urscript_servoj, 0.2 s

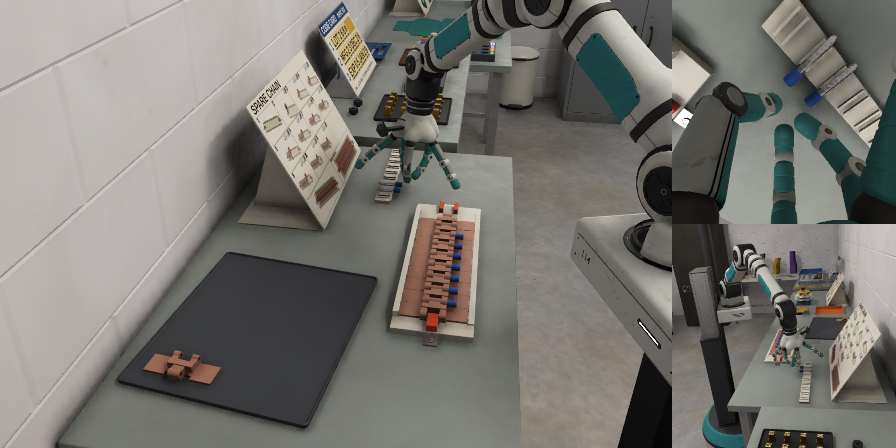R joints 69 49 76 9 55 42, 321 -591 47, 11 5 -99, -43 -90 -10, 17, tips 0 -16 145, 111 -36 131, 10 14 146, -10 14 146, -112 -36 130. Torso joints 712. Base. Camera 632 745 703, -9 -86 -50, -99 11 -2
servoj([1.2028, 0.8611, 1.3257, 0.1501, 0.9667, 0.7368])
rq_move(227)
set_thumb([0.000, -0.016, 0.145])
set_index([0.111, -0.036, 0.131])
set_middle([0.010, 0.014, 0.146])
set_ring([-0.010, 0.014, 0.146])
set_little([-0.112, -0.036, 0.130])
set_torso([0.712])
set_base([0.000, 0.000, 0.0000])

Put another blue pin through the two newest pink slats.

servoj([1.2085, 0.9060, 1.2478, 0.1589, 0.9876, 0.8882])
rq_move(232)
set_thumb([0.000, -0.015, 0.145])
set_index([0.107, -0.035, 0.134])
set_middle([0.009, 0.012, 0.145])
set_ring([-0.008, 0.012, 0.145])
set_little([-0.107, -0.035, 0.134])
set_base([0.000, 0.000, 0.0002])
